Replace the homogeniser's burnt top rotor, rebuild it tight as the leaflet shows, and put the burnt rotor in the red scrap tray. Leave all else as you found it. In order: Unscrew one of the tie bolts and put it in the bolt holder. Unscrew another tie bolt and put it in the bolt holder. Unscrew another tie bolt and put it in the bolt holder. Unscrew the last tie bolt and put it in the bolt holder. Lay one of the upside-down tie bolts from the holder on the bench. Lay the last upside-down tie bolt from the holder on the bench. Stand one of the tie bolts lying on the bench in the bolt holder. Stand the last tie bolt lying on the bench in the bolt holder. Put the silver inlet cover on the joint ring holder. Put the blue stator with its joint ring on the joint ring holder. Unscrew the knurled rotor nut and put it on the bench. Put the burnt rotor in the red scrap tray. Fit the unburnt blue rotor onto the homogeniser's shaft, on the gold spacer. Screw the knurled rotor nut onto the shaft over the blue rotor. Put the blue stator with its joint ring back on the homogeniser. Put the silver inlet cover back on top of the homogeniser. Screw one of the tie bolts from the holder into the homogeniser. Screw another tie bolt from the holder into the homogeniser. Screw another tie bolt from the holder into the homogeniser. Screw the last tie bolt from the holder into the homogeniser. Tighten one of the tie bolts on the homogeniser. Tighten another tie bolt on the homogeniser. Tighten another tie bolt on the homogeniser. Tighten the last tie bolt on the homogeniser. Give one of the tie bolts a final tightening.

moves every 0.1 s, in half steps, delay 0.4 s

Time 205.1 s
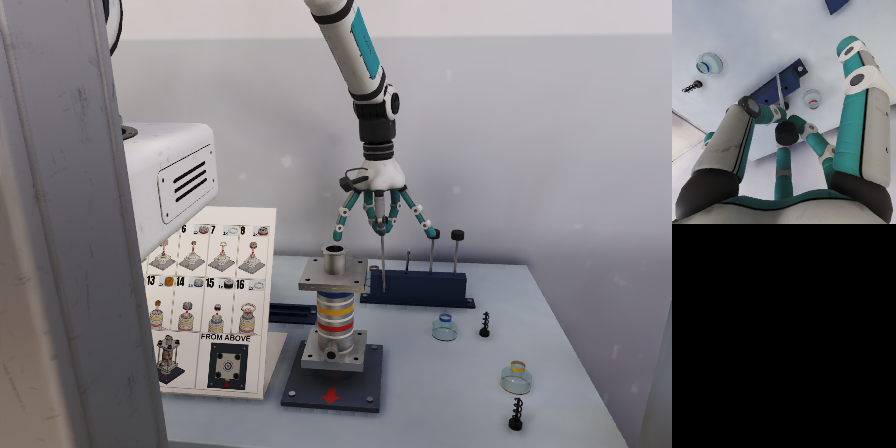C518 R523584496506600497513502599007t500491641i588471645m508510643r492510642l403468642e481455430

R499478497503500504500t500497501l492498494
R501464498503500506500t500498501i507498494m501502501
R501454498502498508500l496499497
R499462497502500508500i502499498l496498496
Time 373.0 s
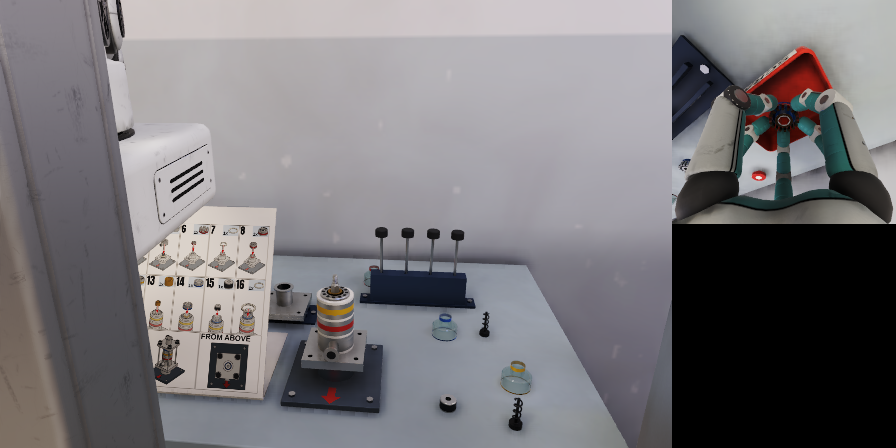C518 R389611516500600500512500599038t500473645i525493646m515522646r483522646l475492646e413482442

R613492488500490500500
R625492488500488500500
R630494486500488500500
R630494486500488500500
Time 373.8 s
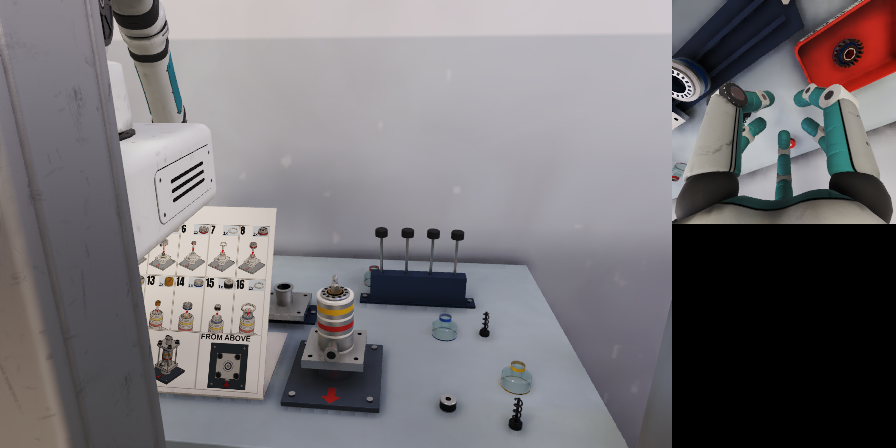C518 R420601514500600500502500600047t500468646i530491646m518526646r482526646l470490646e430465443

R567508493500494500500
R541520495500496500500
R521532495
R512538495
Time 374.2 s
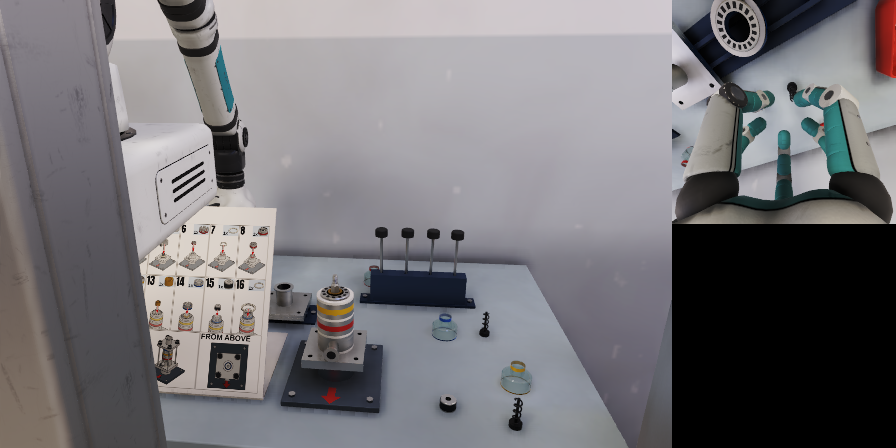C518 R447601511500600500493500600047t500468646i530491646m518526646r482526646l469490646e444462443

R505524498
R503508499
hold
hold
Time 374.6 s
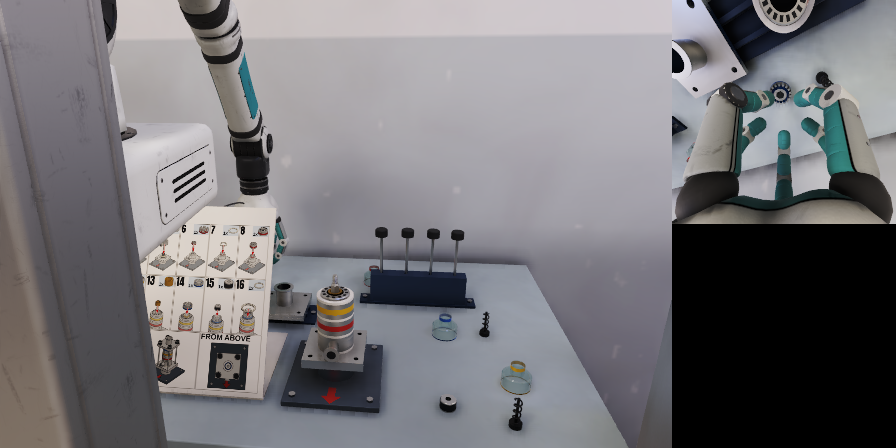C518 R457607510500600500490500600047t500468646i530491646m518526646r482526646l469490646e450468444

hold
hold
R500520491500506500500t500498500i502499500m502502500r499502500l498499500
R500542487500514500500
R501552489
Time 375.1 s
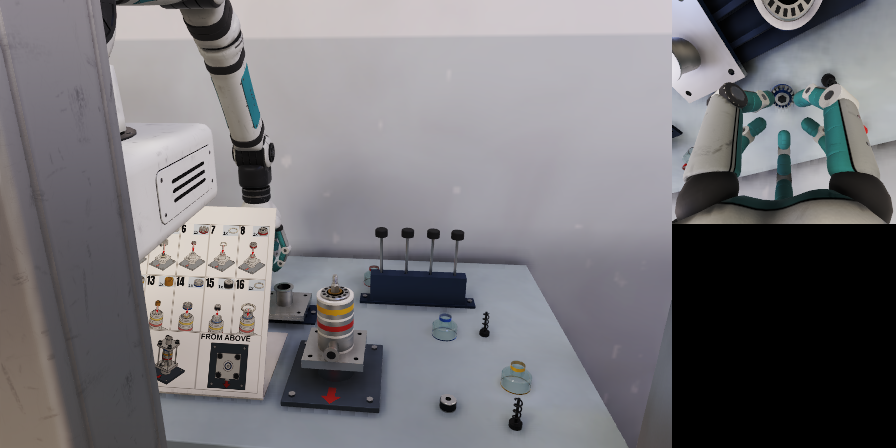C518 R458609511500600500490500600047t500468646i530491646m518526646r482526646l469490646e450469444

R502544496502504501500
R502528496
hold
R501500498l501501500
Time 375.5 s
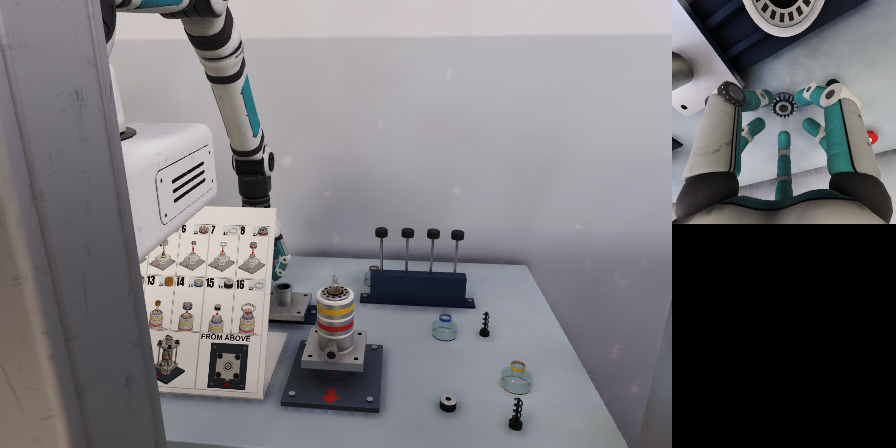C518 R457615509500600499496501600051t500467646i532490646m520527646r481527646l468489646e450472444

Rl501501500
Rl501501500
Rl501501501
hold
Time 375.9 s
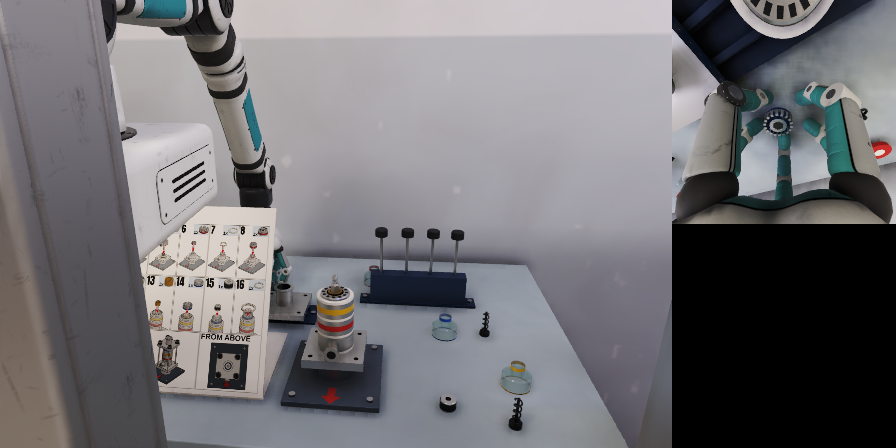C518 R458620509500600500497500600052t500467646i532490646m520528646r480528646l467489647e451478445

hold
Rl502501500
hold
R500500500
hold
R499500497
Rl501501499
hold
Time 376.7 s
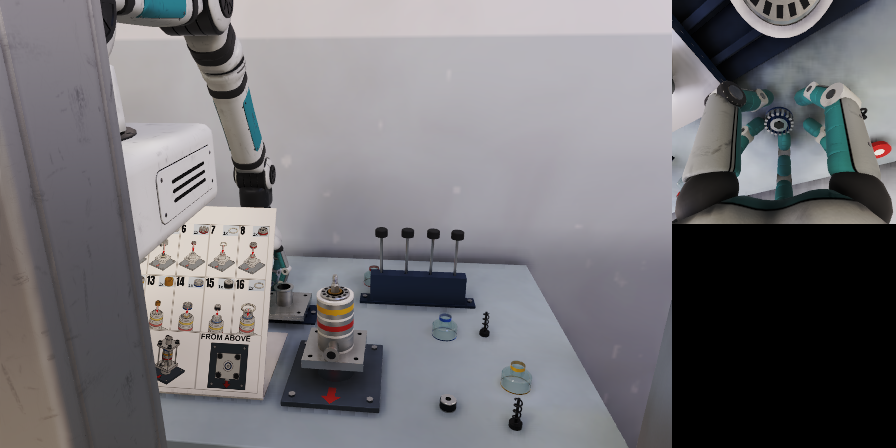C518 R458620509500600500497500600052t500467646i532490646m520528646r480528646l468489647e451478445

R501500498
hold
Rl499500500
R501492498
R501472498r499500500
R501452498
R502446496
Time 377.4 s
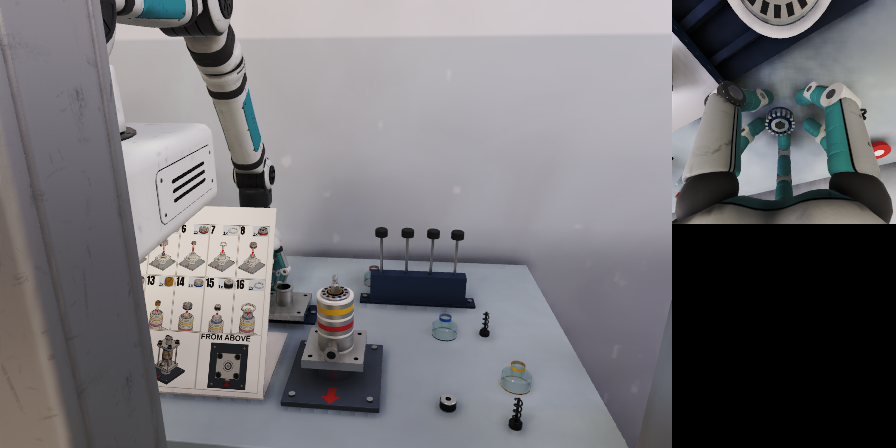C518 R457620509500600500497500600052t500467646i532490646m520528646r480528646l469490646e450478445

R502454496l500499500
R501474498
R501490498
hold
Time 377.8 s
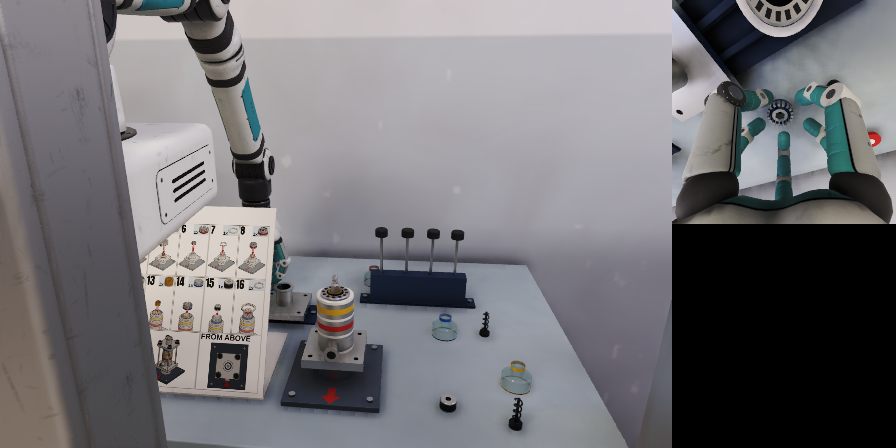C518 R457613509500600500497500600052t500467646i532490646m520528646r480528646l468490646e450471444

hold
hold
R508506502500508500500t500501500i499500500m499499500r501499500l501501500
R515518506500514500500t500502500i498500500r502498500l502501500
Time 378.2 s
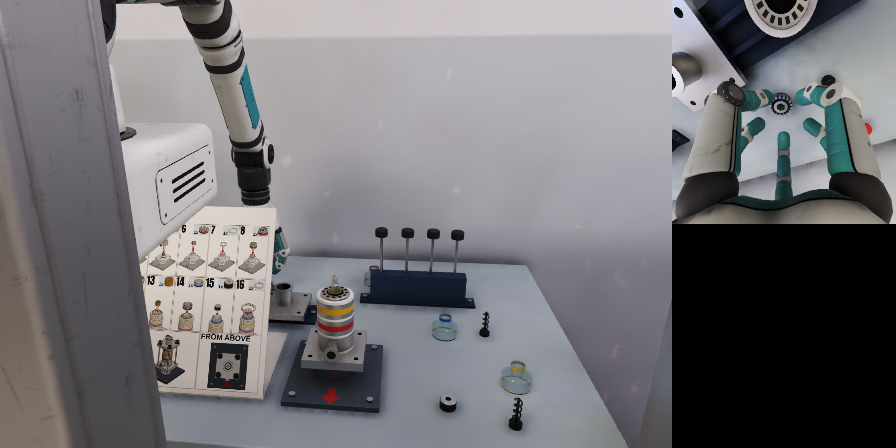C518 R457609509500600500497500600052t500467646i532490646m520528646r480528646l468489646e450468444

R514534503500510500500t500508497i489503496m493491496r507490496l511504496
R507542499t500501500i499500500m499499500r501499500l501500500
R502540496500502500500t500504499i495502499m497496499r503496498l505502498
R501530498t500496502i504499502m502503502r497504502l495499502
R501516498m502502502
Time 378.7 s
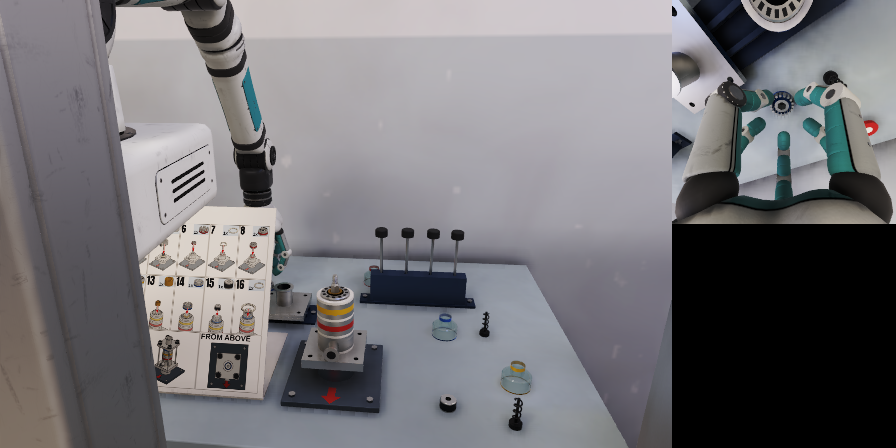C518 R459612510500600500503500600049t500468646i531490646m519527646r481526646l470490646e451473444

Rt500497501r498503502
R503498499
hold
Rm501501500
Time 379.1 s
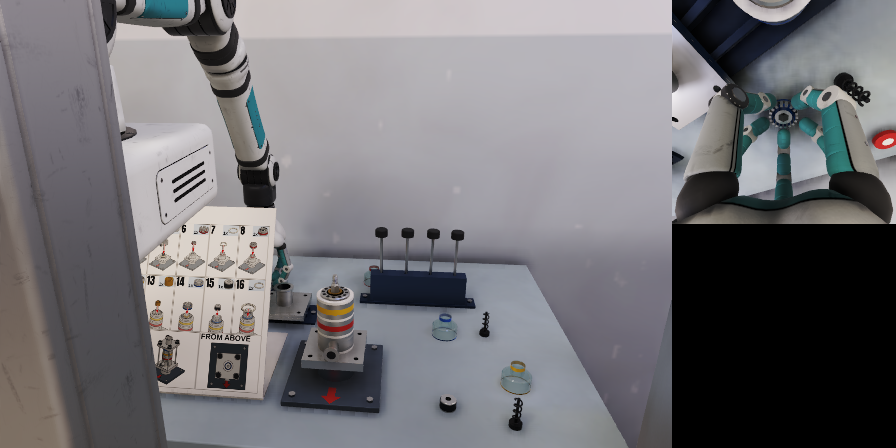C518 R459620510500600499504501600043t500470646i528491646m517524645r483524645l472491645e452479445

Rr499501500
Rm501502500
Rr499502500
Rt500502500i499500500m499500500r501500500l501500500
Rt500505500i496501500m497496500r503496500l505501500
Rt500508500i493502500m495493500r505493500l508502500
Rt500505500i496501500m494492500r504495500l504501500
Rt500505500i496501500m497496500r503496500l505502500
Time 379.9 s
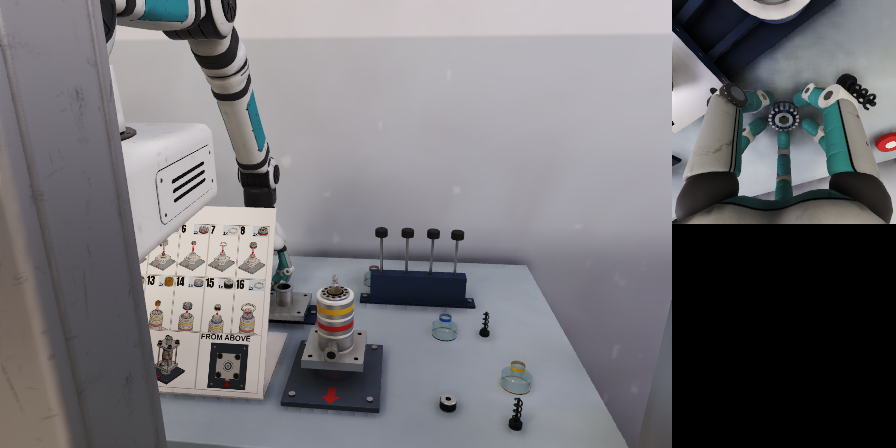C518 R460620510500600500504500600048t500468647i530490646m519526646r481526646l470491646e452479445

Rt500500499i496502500m500501500r499500500l504501500
Rt500501500i498501500m499499500r501499500l501500500
Rt500509496i490503495m492489494r507490494l510503494
Rt500517492i479506488m486480487r514480487l521507488
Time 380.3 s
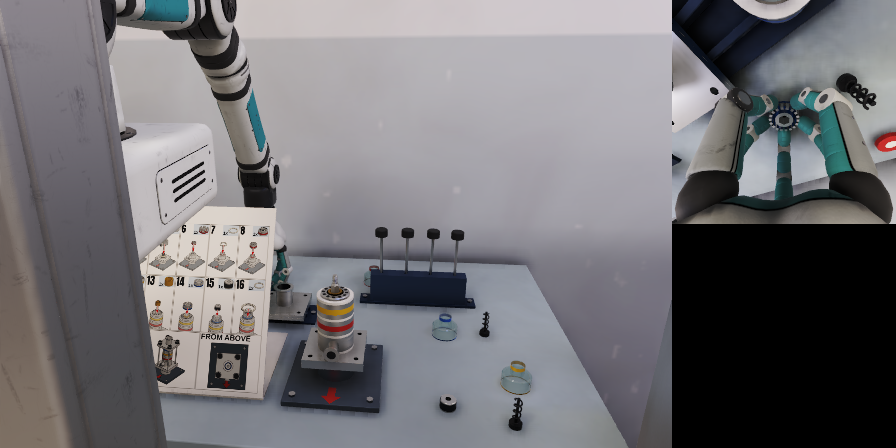C518 R460620510500600500504500600035t500475647i525492647m515520647r485521647l476492647e452479445

Rt500522488i472509482m482475481r518475481l528509482
R501496498t500521488r517476483
R501478498i474508483r516477483l526510483
R501454498
R501426498
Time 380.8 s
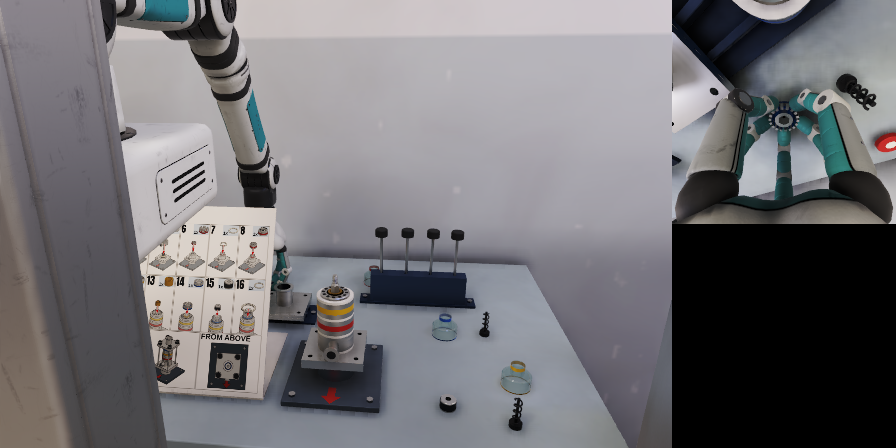C518 R460620510500600500504500600031t500476646i523493646m514519646r486519646l478492646e452479445

R506410494
R519406485500496500500
R538412471500492500500
R561422453500486500500i474506484m484476483l526511484
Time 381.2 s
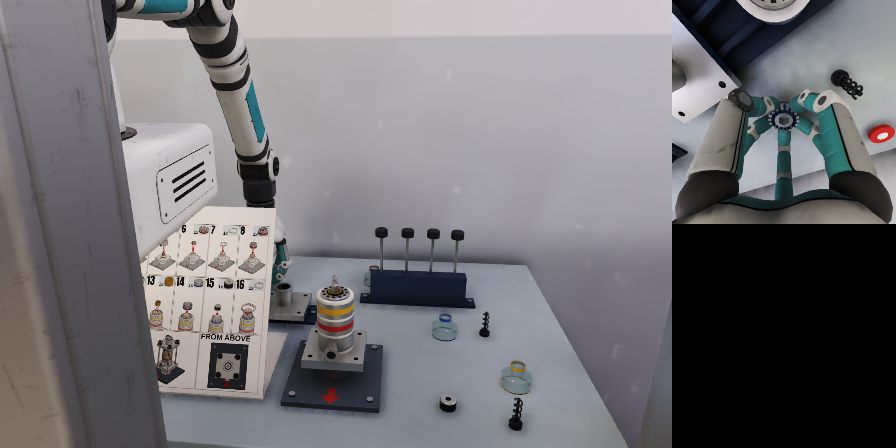C518 R459614510500600500504500600031t500477646i523493645m513519646r486519646l478492646e452475445

R578428440500484500500
R585432434498482499500
R586432433498482499500
R584434432497480501500
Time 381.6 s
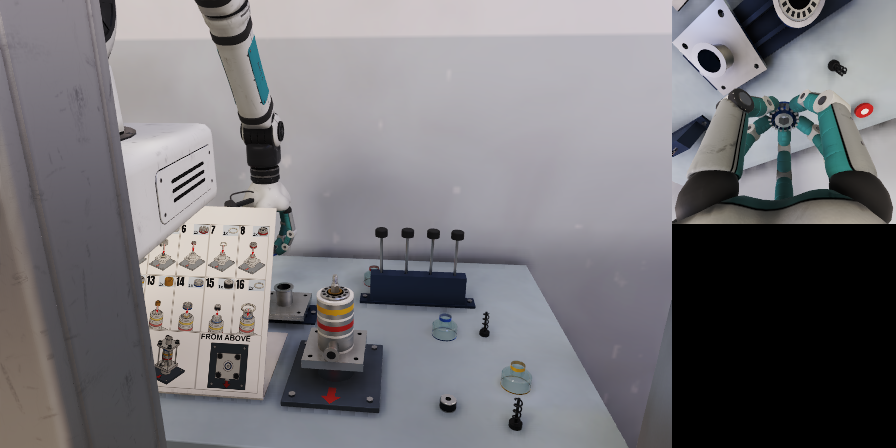C518 R467594505500600501498499600031t500477646i523493645m513519646r486519646l478492646e455453438

R581436425499480502500
R571444414500478500500
R558454400498478499500
R540468388498476499500
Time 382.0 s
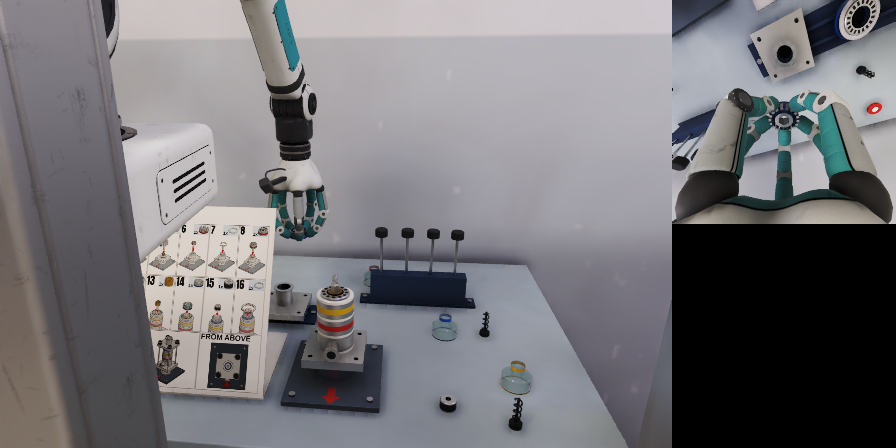C518 R485579491500600500484500599031t500477646i522493646m514518646r487520646l478493646e464438428

R524478379498476499500
R514486373498476499500
R508492375498476499500
R505496380498478499500
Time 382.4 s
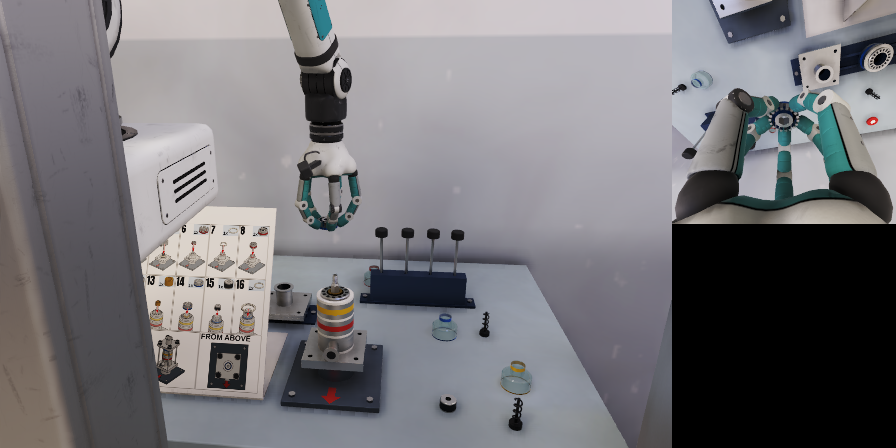C518 R497570474500600501471499596031t500477646i522493646m514519646r487520646l478493646e469428418

R502496390500484500500
R498498415500490500500
R496502444m483477483r515476484l526511483
R497502471
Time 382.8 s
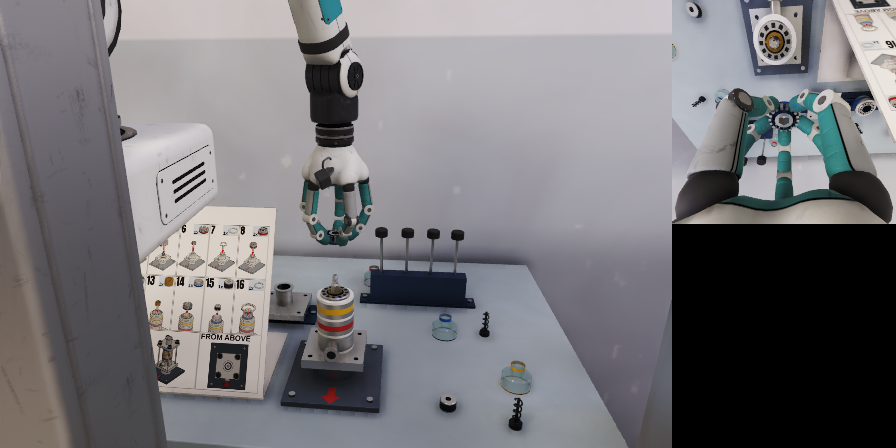C518 R500568444500600500452500588031t500477646i522493646m514518646r487520646l478493646e472416403

hold
hold
hold
R499498497
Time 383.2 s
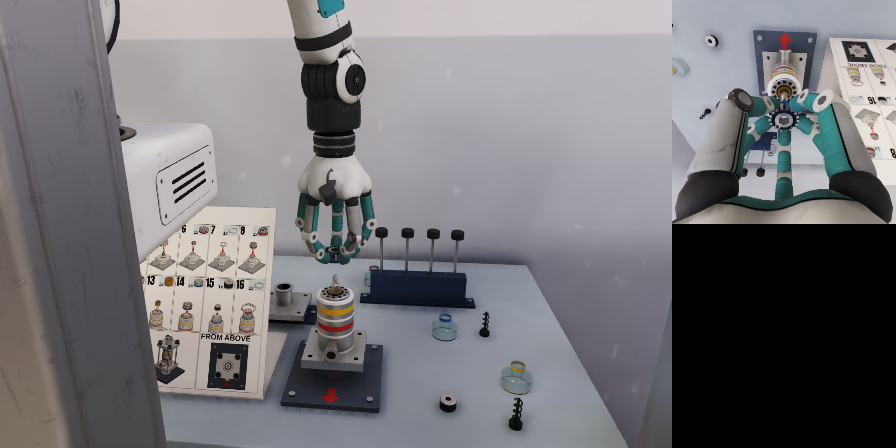C518 R500568431500600501448499586031t500477646i522493646m514519646r487520646l478493646e472413397

hold
hold
hold
R501518498498500499500
R501536498496500498500
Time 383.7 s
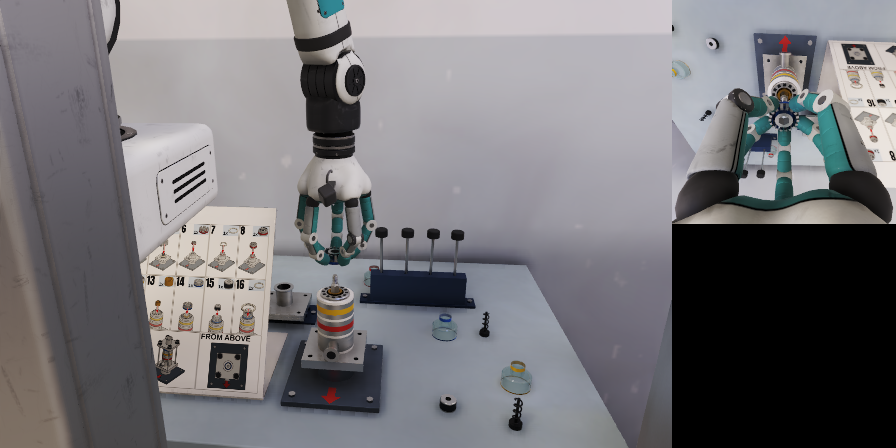C518 R499568431500600500448500586031t500477646i522493646m514519646r487520646l478493646e473413397

R500544500496500498500
R500540500
R499530497
R499520497
R499516497i473506484r514475484
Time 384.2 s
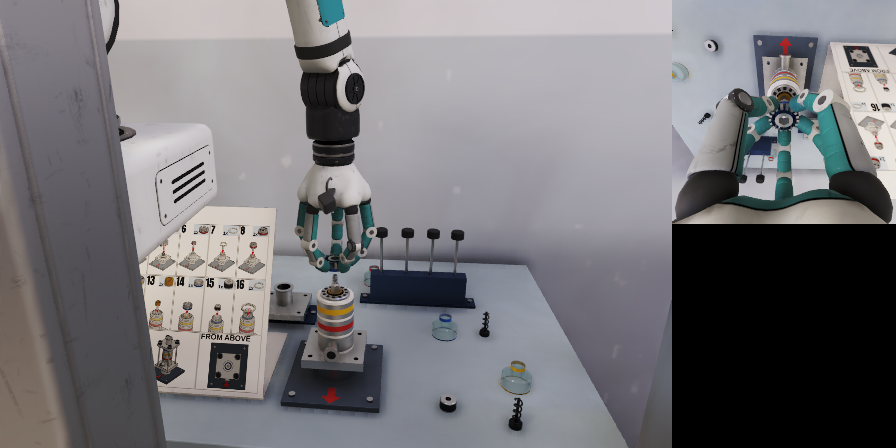C518 R500572431501600499448501586031t500477646i522493646m514519646r487520646l478493646e474416400

R501516498
hold
hold
R501500498
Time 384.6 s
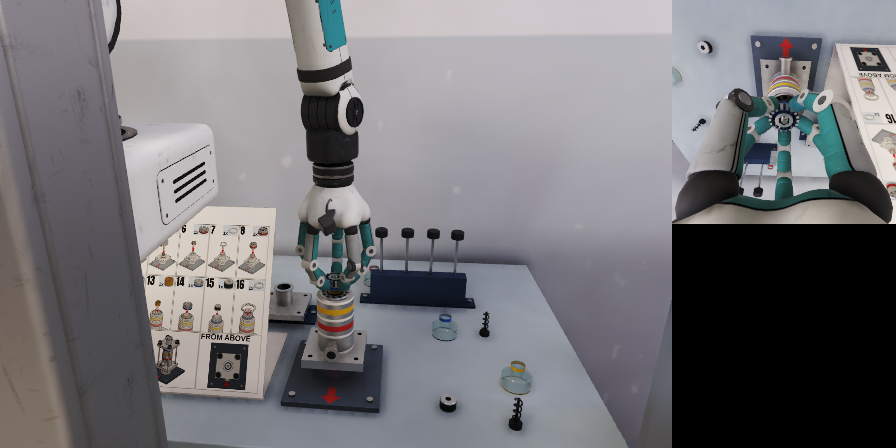C518 R499579431501600498448502586031t500477646i522493646m514519646r487520646l478493646e478421405

hold
Rt500516492i479505488m486482488r511481488l520508488
Rt500505498i492502497m495494497r504493497l507503497
Rt500499500i500500501m500500501r500500501l500500501
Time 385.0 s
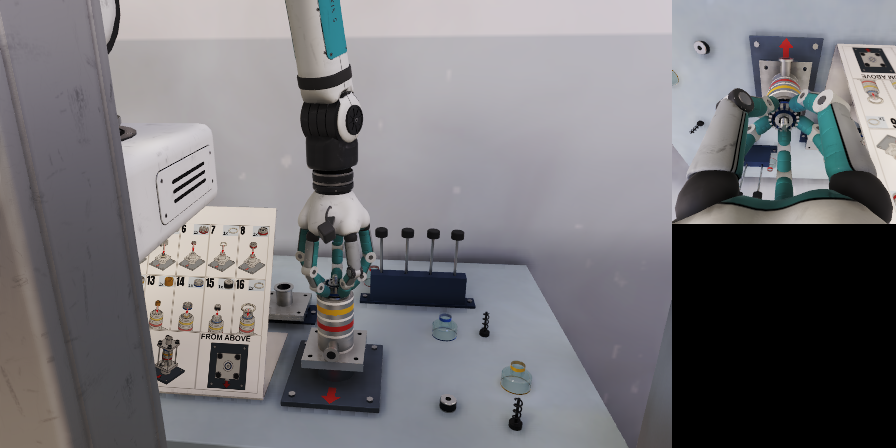C518 R499581431501600498448502586031t500476646i523493646m514519646r486519646l478493646e479422406

Ri501500500m500501500r500501500l499500500
Rt500500499m500500499r500500499
Rt500500499i500500499m500500499r499500499l499500499
Rt500498499i502499499m501502499r498502499l497500499
Rt500496500i503499500m502503500r497503500l496499500
Ri503498499l497499500
Ri501499500
R499496497m501501500
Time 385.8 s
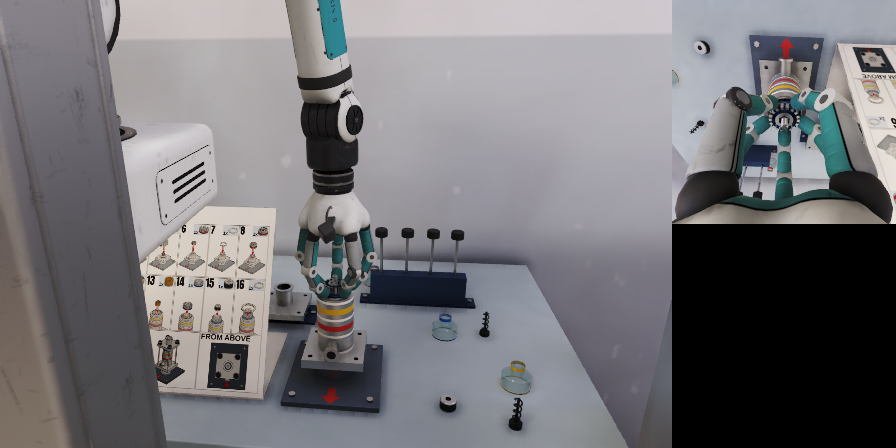C518 R500582431501600498448502586036t500474646i525492646m515521646r485521646l476492646e479422406

R499482497i501500501l499500500
R499466497502500501500l499500501
R503448495
R509440491502500501500m500501500
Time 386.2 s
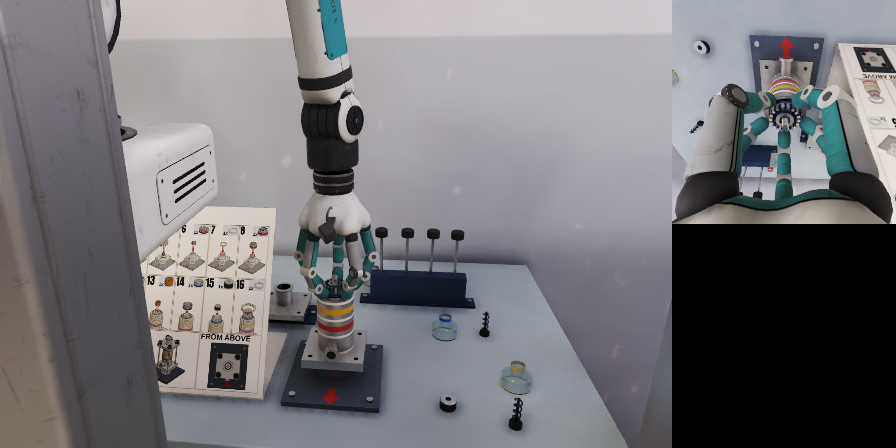C518 R500582431501600498448502586042t500470646i528491646m517523646r483524646l473491646e479422406

R529454484502500501500t500499500
R552478476
R576500464502502501500
R590520455
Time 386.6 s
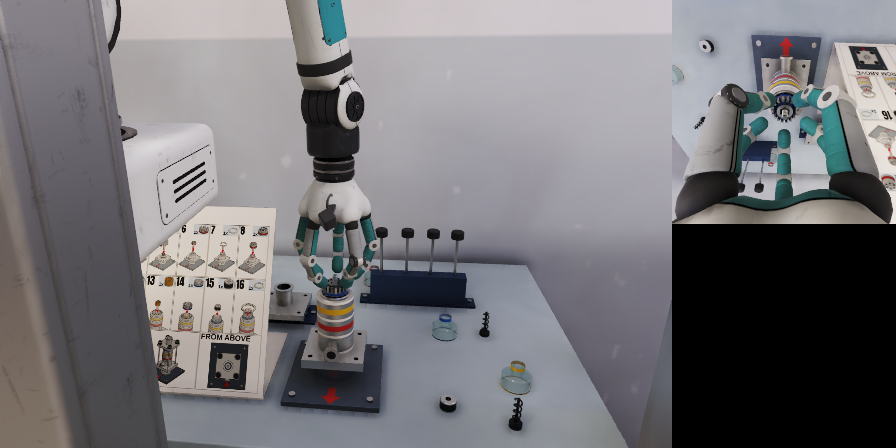C518 R500573431501600499448501586043t500470646i529491646m518524646r483524646l471491647e475416399

R591546453500502500500
R582570458
R574586463498502499500
R568594466
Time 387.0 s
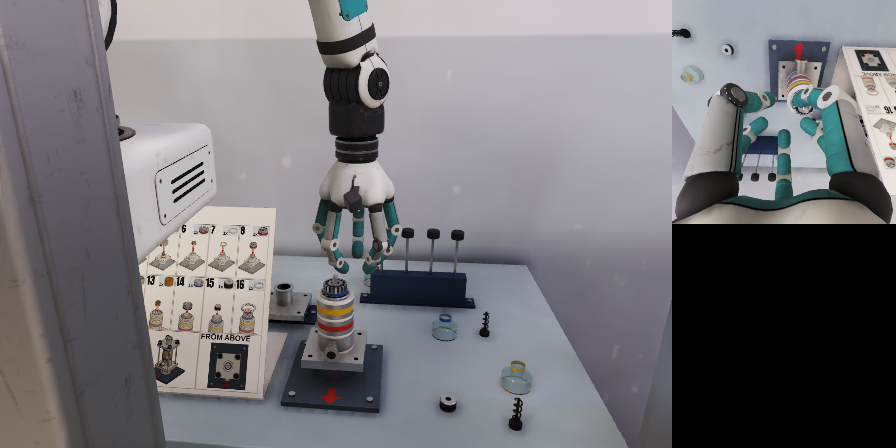C518 R513570425500600501449499586044t500470646i529491646m518525646r483524646l471491647e482417394

R563596468
R555594470
R539578478
R523560487
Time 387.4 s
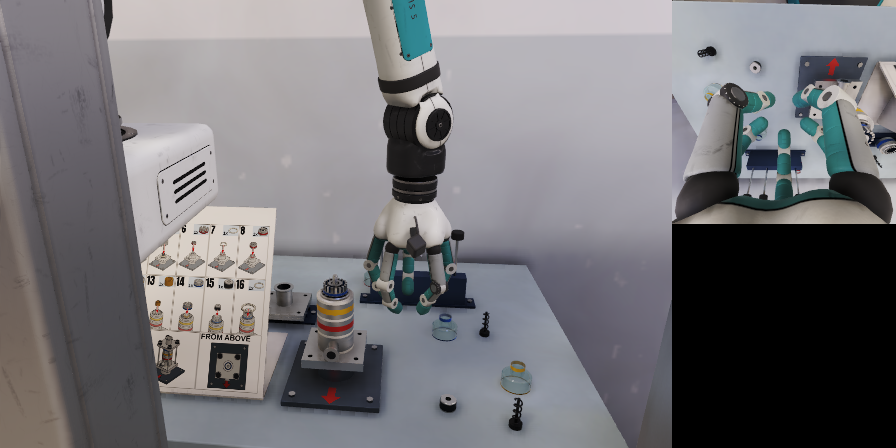C518 R528583417499600500450499586044t500469646i529491646m518525646r483524646l471491647e495427394

R510546494
R502536496
R499520497
R498508499
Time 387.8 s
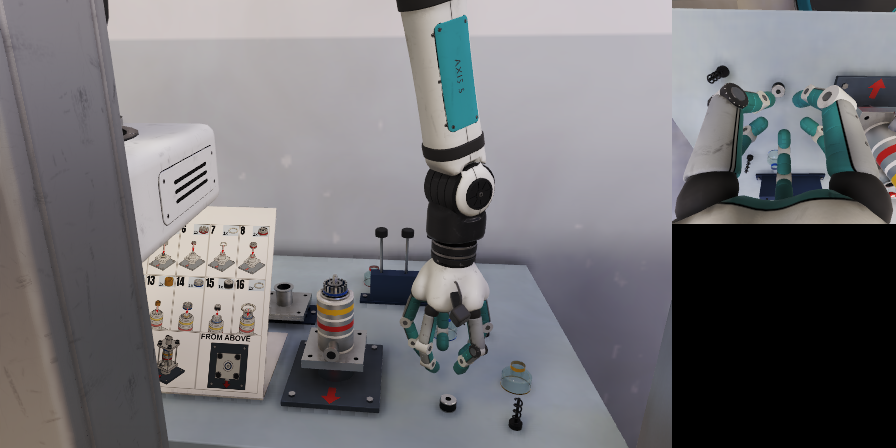C518 R541604411499600500450500587044t500469646i529491646m518525646r483524646l471491647e511447395

hold
hold
hold
hold
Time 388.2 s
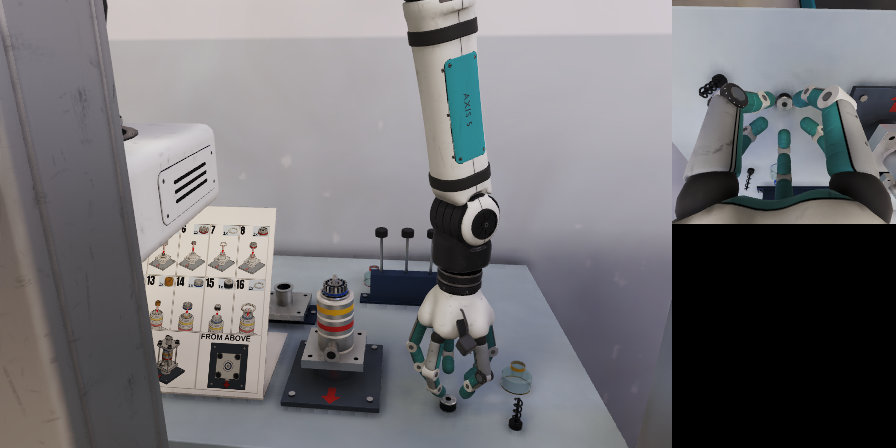C518 R542611411500600500450500587044t500469646i529491646m518525646r483524646l471491647e513452395

hold
R496496498
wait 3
R496518498
R496538498
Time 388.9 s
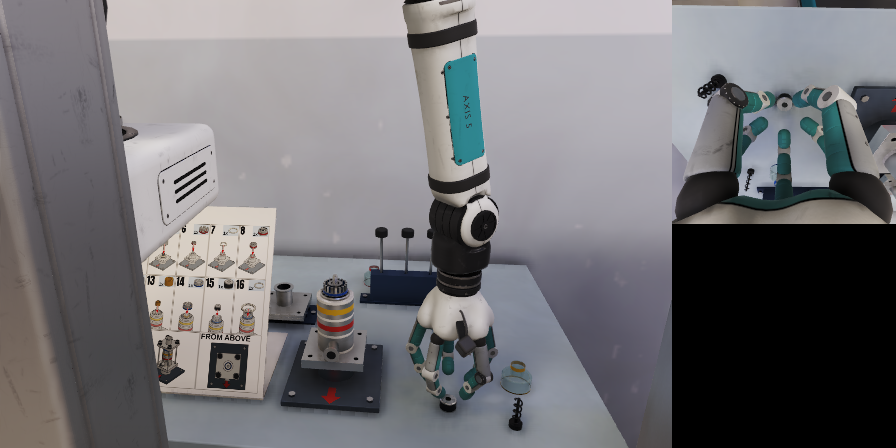C518 R542611411500600500450500587044t500469646i529491646m518525646r483524646l471491647e513452395

R496544498
R496536498
R498522499
hold
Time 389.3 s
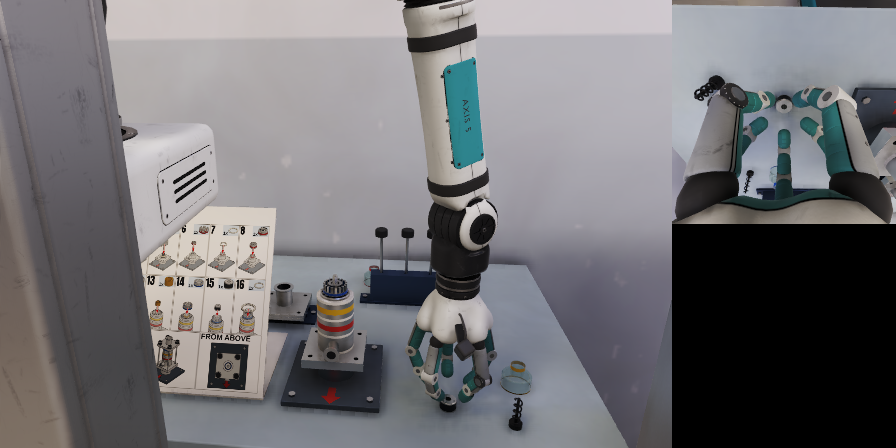C518 R542615411500600500450500587044t500469646i529491646m518525646r483524646l471491647e514455396

hold
R496498498
hold
R498498499
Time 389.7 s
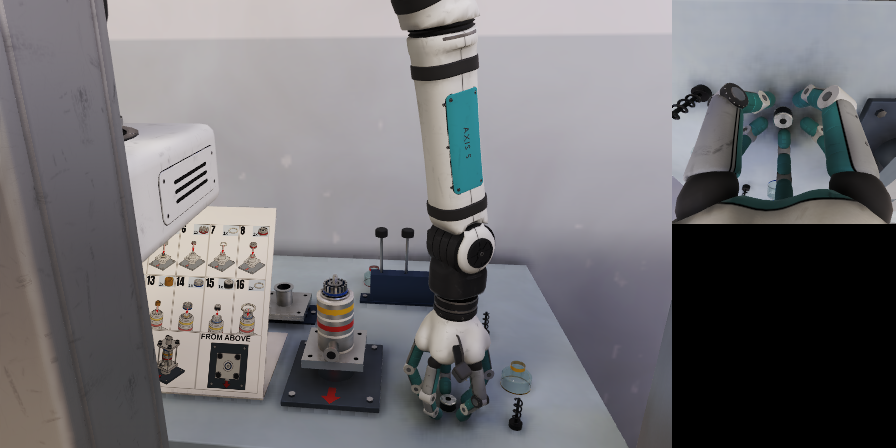C518 R542620411500600500450500587044t500469646i529491646m518525646r483524646l472491647e515460397

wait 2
Rt500502500i497501500m499498500r501498500l504501500
Rt500506500i494502500m497495500r503495500l507502500
Rt500509500i491503500m495492500r505492500l510503499
Rt500510500i489503500m493491500r507491500l506502499
Rt500504500i495502500m497496500r503496500l505502500
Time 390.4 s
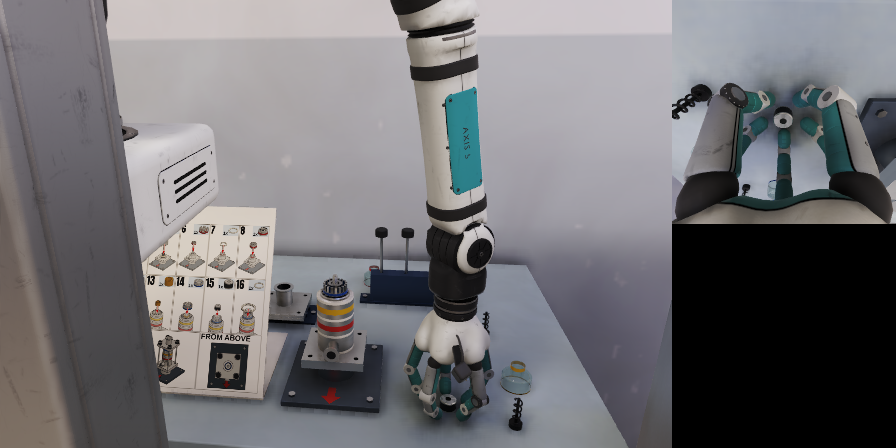C518 R541620411500600500450500587044t500470646i529491646m518524646r483524646l472491647e515460397

Rt500504500i495502500m497496500r503496500l504501500
Rt500501500i497501499m498498499r502498499l502501499
Rt500506497i490503495m494492495r506492495l508503495
Rt500510494i484505490m491487491r509487491l515505491
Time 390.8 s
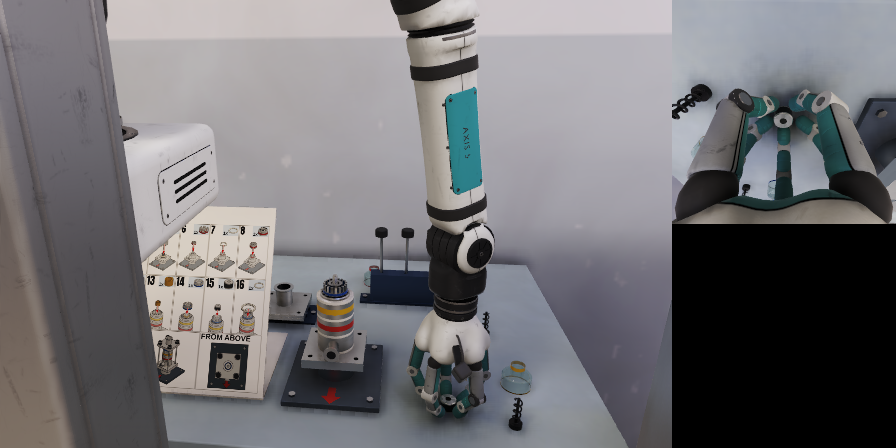C518 R541620411500600500450500587025t500480646i519494647m512517647r488516647l480494646e515460397

Ri485505491m492488492l514504492
R498488499m493489493
R498468499t500508496i487505492
R498442499
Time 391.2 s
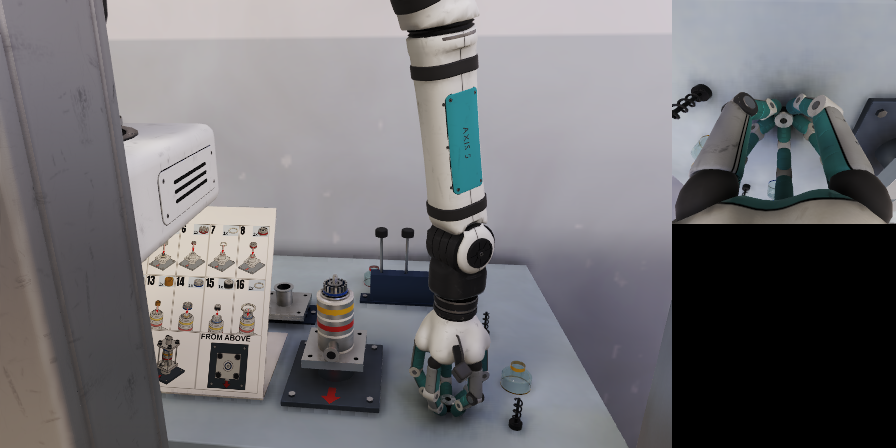C518 R541620411500600500450500587019t500482646i517494646m510514646r490514646l482495646e515460397

R494422499500498500500
R487416502500490500500t500509495i486505491m492488492l514504492
R478420507500478500500
R472432510500470500500t500511494i484506490m491487491r510486490l516504491
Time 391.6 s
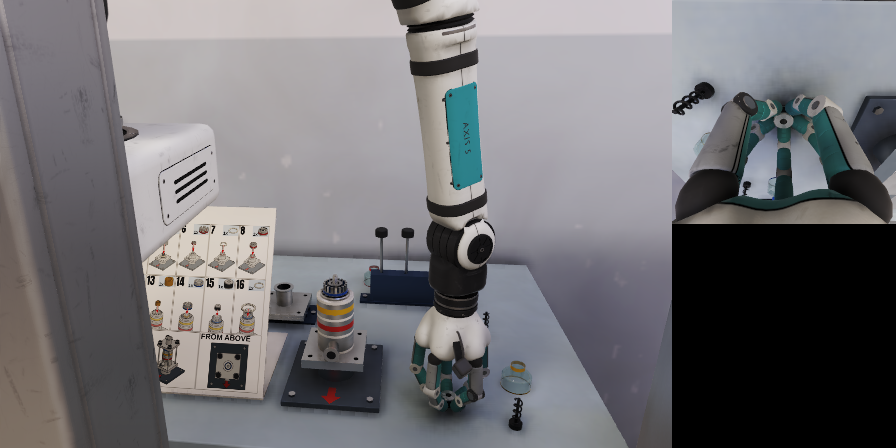C518 R542616411500600500450500587018t500482645i516494646m510514645r490514646l483495645e514454396

R470444513500466500500t500508496i487505493m493489494r508489493l513503493
R461442518499456502500
R447426522499440502500
R435412529500426500500t500509495i486506491m493488492r508488492l514504492
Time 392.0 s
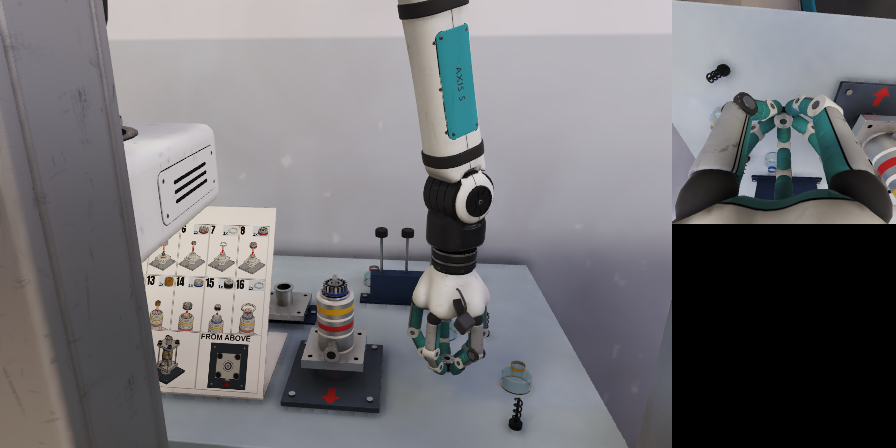C518 R539599412501600500441500581018t500482645i516495645m509514645r490514645l483495645e506440394

R426406533500416500500t500511494i483506490m492487491r510486491l516504491
R419418536500406500500t500512493i481507488m490485489r511485489l518505489
R410442540499396502500t500513492i481507487m490484488r511484488l519505488
R410466540499396502500
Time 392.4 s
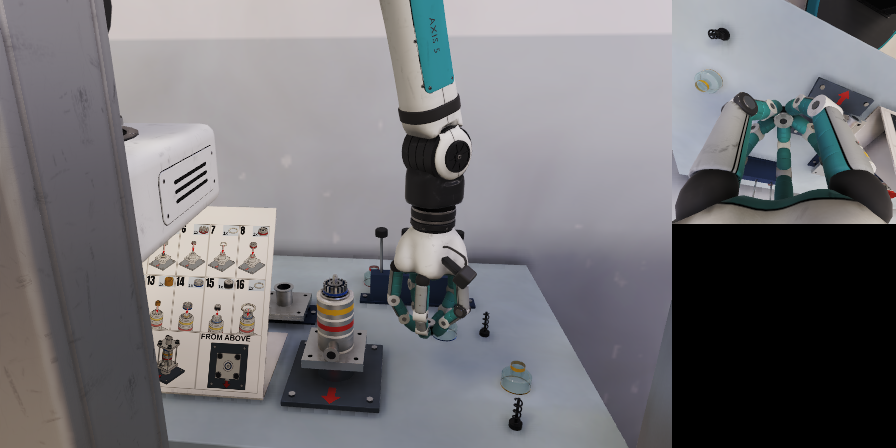C518 R530585416500600500415500553018t500482645i516494646m509514646r490513645l483494645e494426395

R418486538501402503500
R436500529501424503500
R458512518501450503500
R479514509502474501500
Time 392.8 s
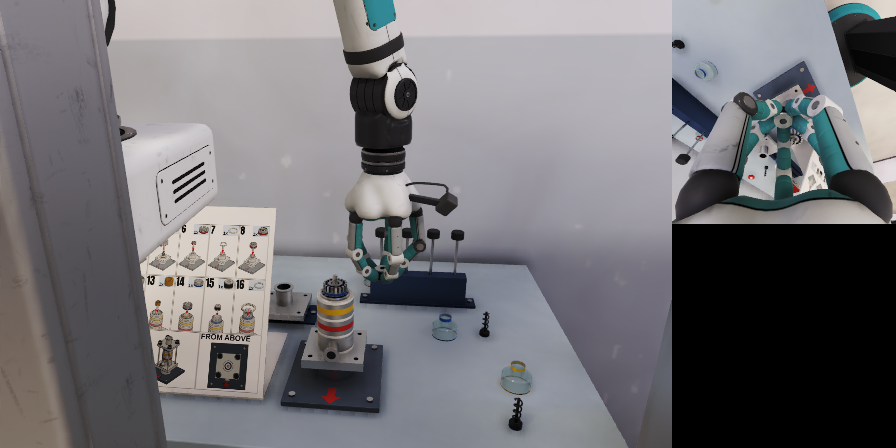C518 R512570425501600500401501484017t500482645i516494645m509513645r490513645l483494645e478415395

R494506503502490501500t500511495i484506491m493487492r510487491l516504491
R498500499t500509496i488505493m495490494r508490493l513503493
hold
Ri487506492
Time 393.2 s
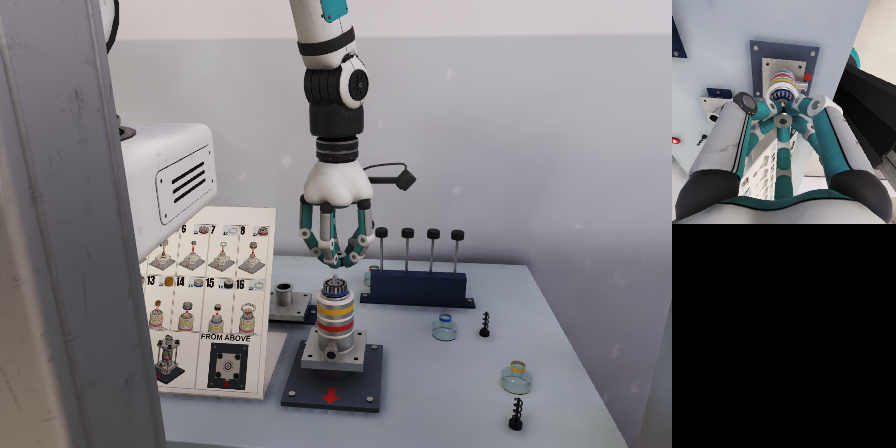C518 R500570430500600500419500441017t500482645i516494645m509513645r490513645l483494645e474415398

Rt500509495r507490493
hold
hold
hold
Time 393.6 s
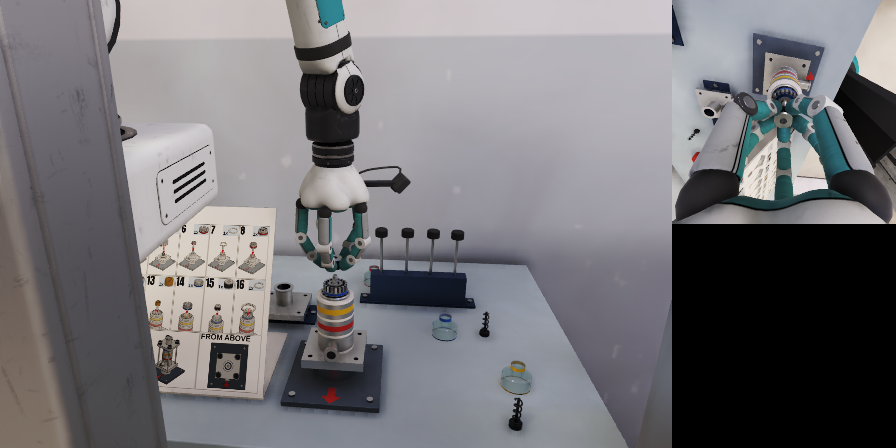C518 R499571431500600500422500437018t500482646i516494646m510513645r490513645l483494645e474415399

hold
R502500496
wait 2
R499498497
hold
